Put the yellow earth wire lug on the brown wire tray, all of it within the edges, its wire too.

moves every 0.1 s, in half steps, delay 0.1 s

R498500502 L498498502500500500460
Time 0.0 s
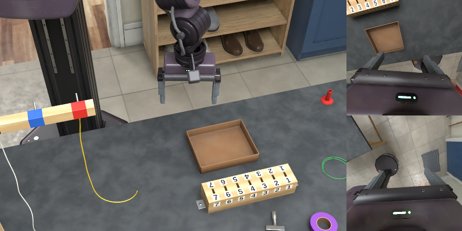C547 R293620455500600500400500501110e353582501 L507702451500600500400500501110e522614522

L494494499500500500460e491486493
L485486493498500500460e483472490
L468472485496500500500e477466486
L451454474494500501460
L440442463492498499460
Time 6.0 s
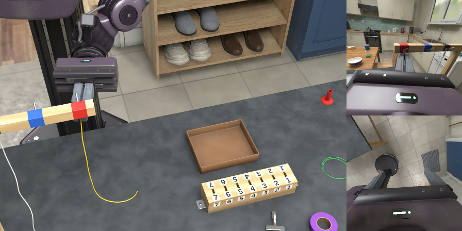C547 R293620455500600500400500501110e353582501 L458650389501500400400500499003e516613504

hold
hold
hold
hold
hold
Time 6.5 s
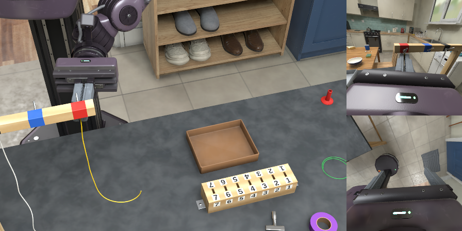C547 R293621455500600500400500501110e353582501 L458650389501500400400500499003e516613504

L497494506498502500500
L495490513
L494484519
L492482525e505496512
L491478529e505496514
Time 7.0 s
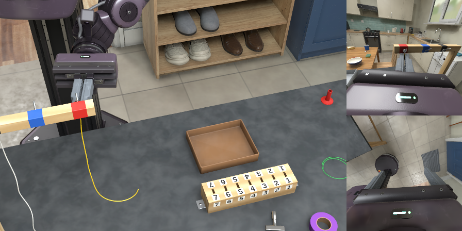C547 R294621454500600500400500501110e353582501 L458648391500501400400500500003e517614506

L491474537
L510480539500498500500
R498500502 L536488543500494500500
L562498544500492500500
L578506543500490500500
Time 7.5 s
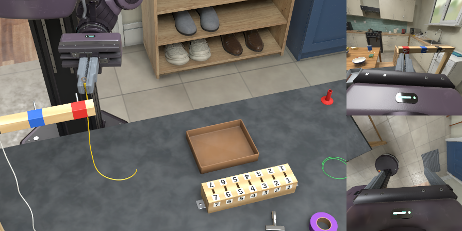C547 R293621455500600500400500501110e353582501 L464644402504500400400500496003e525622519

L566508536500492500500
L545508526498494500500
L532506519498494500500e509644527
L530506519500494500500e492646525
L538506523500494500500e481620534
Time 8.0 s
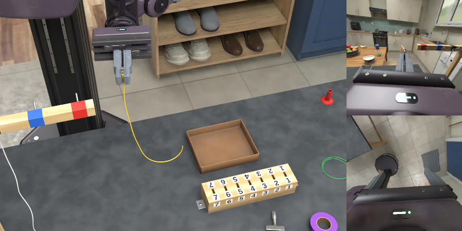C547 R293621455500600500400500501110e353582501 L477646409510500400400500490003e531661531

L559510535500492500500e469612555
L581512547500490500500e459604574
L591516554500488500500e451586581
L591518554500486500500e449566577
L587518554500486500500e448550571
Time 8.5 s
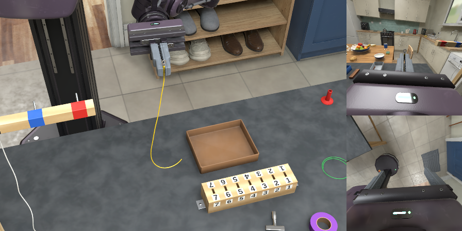C547 R294620455500600500400500501110e353582501 L499651421519500402402500481003e518688551

L583520552500486500500e450538567
L581520553500488500500e451528561
L577518551498488500500e457520552
L564514544500490500500e466514539
L552510535500492500500e472508527
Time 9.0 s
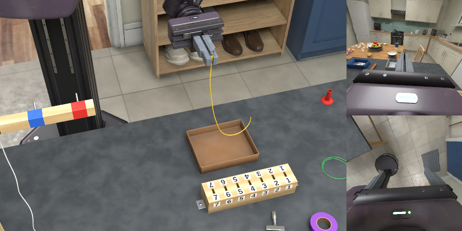C547 R293621455500600500400500501110e353582501 L521656434530500405405500470003e505696567

L534508525500494500500e484504518
L519504514e491502509
L509500507e498500502
hold
hold
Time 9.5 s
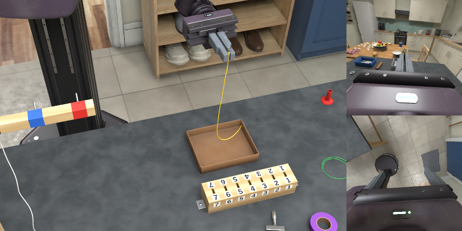C547 R293621455500600500400500501110e353582501 L527658438532500405405500468003e502696571

hold
hold
hold
L498496500
hold
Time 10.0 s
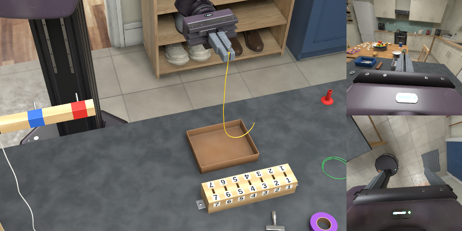C547 R293621455500600500400500501110e353582501 L526658438532500405405500468003e502696570

hold
hold
hold
hold
hold
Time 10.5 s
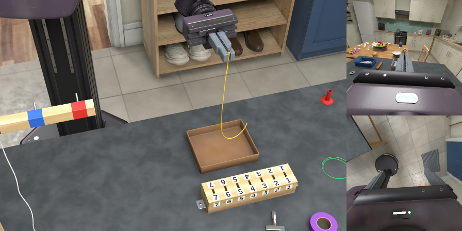C547 R293621455500600500400500501110e353582501 L526658438532500405405500468003e502696570

hold
hold
hold
hold
hold
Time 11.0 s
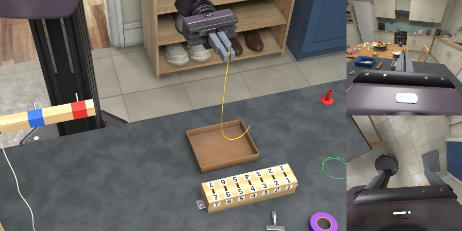C547 R293621455500600500400500501110e353582501 L527658438532500405405500468003e502696570

hold
hold
hold
hold
hold
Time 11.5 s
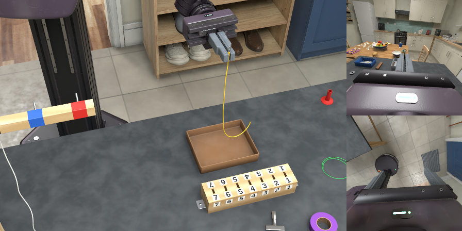C547 R293621455500600500400500501110e353582501 L527658438532500405405500468003e502696570

hold
hold
hold
hold
hold
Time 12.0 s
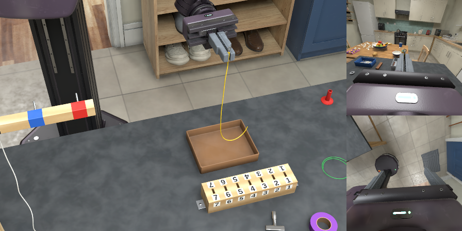C547 R293621455500600500400500501110e353582501 L526658438532500405405500468003e502696570

hold
hold
hold
hold
hold
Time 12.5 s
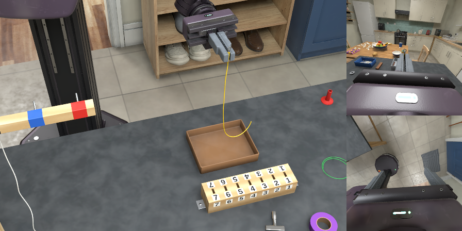C547 R293621455500600500400500501110e353582501 L526658438532500405405500468003e502696570

hold
hold
hold
hold
L496500502
L494510501502500502500
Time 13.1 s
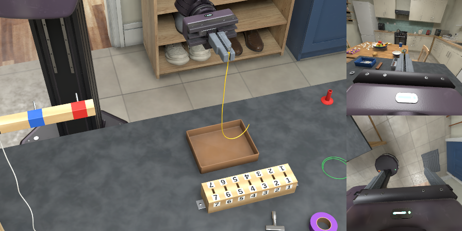C547 R293621455500600500400500501110e353582501 L526658438532500405405500468003e502696570

L492524499506500503500
L490542499508500503500
L490556503510500503500
L490566505513502505500e486498517
L495570507513502505500e488496517
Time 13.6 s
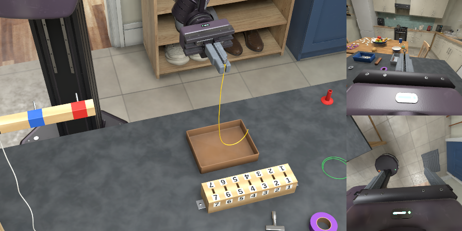C547 R293621455500600500400500501110e353582501 L525669437532508406405500468003e499697573

L501572508513500505500e489498515
L507574507514502505500e493496511
L513574507518502504500e503492508
L519574506519502506500e510490503
L522574504521502508500e518488496
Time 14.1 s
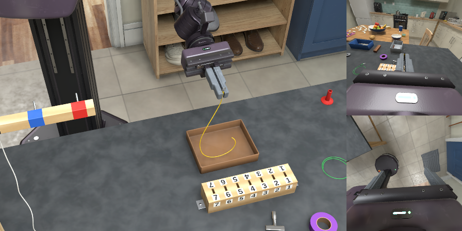C547 R293621455500600500400500501110e353582501 L526690438530523407405500469003e498695576

L524572504523502508500e525486488
L526570500525500508500e532484481
L530570495525500506500e538484472
L529566491525502506500e541484466
L527564487523502508500e541486462
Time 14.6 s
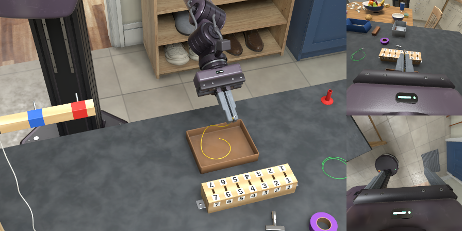C547 R293621455500600500400500501110e352582501 L534710438527545415405500470003e506691571

L523560486521502506500e538486458
L517556488521502506500e534486459
L509552493521500506500e531486463
L502548498518500504500
L493544509518502504500
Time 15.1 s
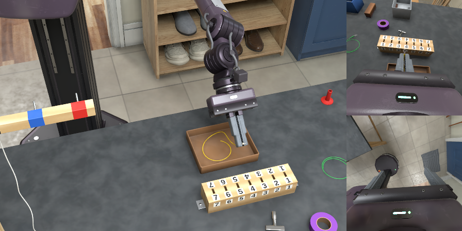C547 R294621455499600500400499501110e353582501 L540727434522563425404500471003e515688561

L484538520521502506500
L477534530523502506500
L473532539523502506500
L470530541523502508500
L471524539523500508500
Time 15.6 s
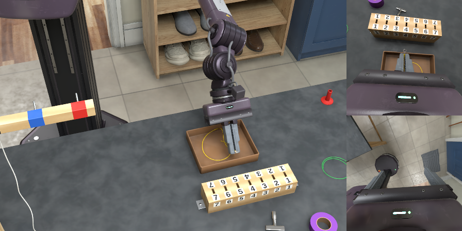C547 R293621455500600500400500501110e353582501 L534738441517577439404500473003e517685559

L481516530518500504500
L490510517512502501500
L495504509506500501500
hold
hold
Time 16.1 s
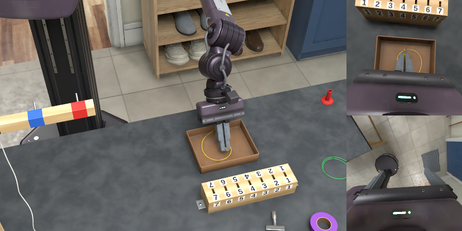C547 R294621455500600500400500501110e353582501 L531741446514585449404499473003e519684557

L498498502500502500519
hold
hold
hold
hold
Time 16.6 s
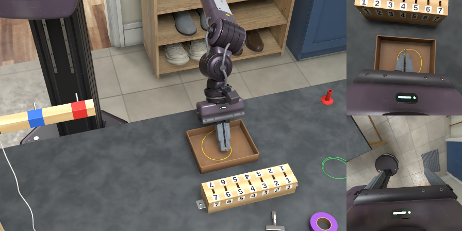C547 R294621455500600500400500501110e353582501 L531741446513585449403499474004e519684557

hold
L498496502
L498488502498500498500
L498476504496500498500
L497460508496500498500e501494508
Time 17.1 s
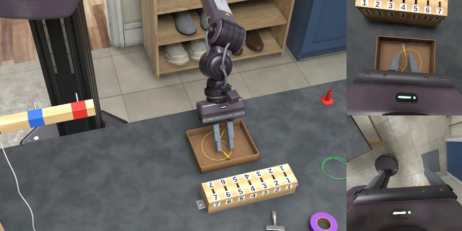C547 R294621455499600500400499501110e353582501 L531740446514584448403500474022e519684558

L495444513494498499500e499492512
L492434521492500499500
L491428529490500497500
L488426541490500497500
L485430550490500497500
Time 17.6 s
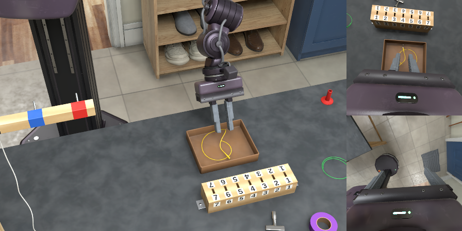C547 R293621455500600500400500501110e353582501 L529723452516580442404500473022e514685566

L484438548490500497500
L488448543490500497500
L491462531
L494478519496500500500
L497490508498500500500
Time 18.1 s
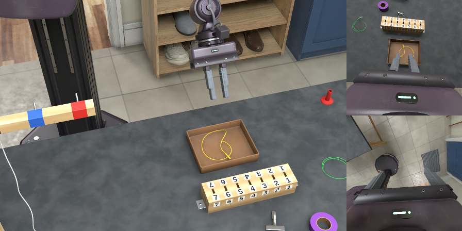C547 R293620455500600500400500501110e353582501 L526709462517575436404500473022e507688573

hold
hold
hold
hold
hold
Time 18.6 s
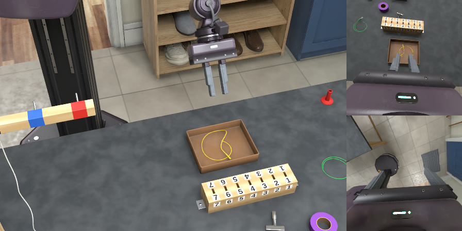C547 R293621455500600500400500501110e353582501 L526709463517574435404499473022e507688574

hold
hold
hold
hold
hold
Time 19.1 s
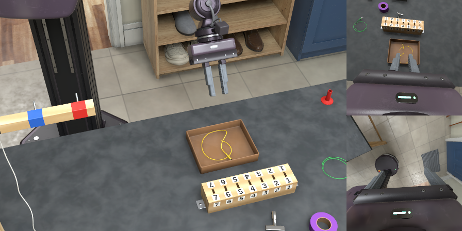C547 R293621455500600500400500501110e353582501 L526709463517574435404499473022e507688574

hold
hold
hold
hold
hold
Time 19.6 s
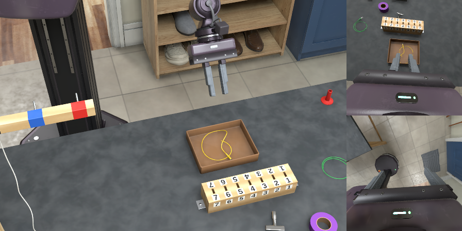C547 R293621455500600500400500501110e353582501 L526709463517574435404499473022e507688574

hold
hold
hold
hold
hold
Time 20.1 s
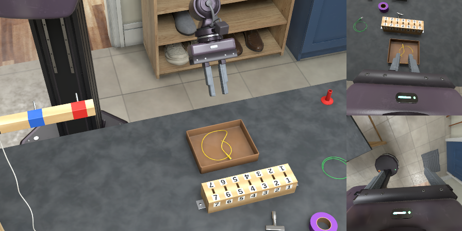C547 R293621455500600500400500501110e353582501 L526709463517574435404499473022e507688574

hold
hold
hold
hold
hold
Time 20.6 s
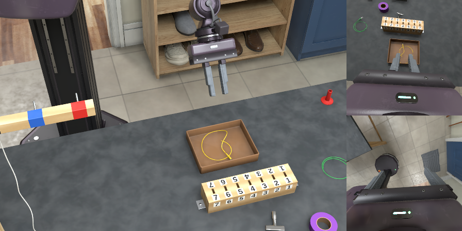C547 R293621455500600500400500501110e353582501 L526709463517574435404499473022e507688574

hold
hold
hold
hold
hold
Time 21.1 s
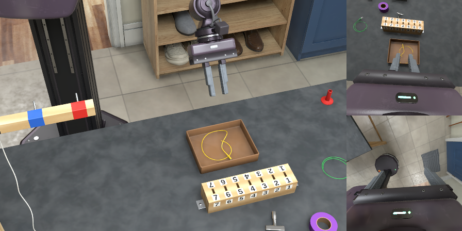C547 R293621455500600500400500501110e353582501 L526709463517574435404499473022e507688574

done
